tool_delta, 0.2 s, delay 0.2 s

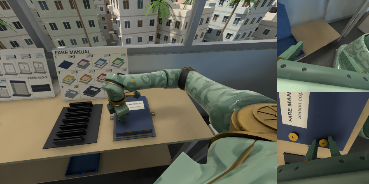R -86 448 291, -1 100 0, 53 1 -85, 31. L -356 689 -22, 55 48 68, 78 -2 -62, 110. Base. Head -37 43. Camera 1304, 0 69 73, 100 0 0

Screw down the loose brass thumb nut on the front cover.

R500500499500499392500 L500500500 B500500500
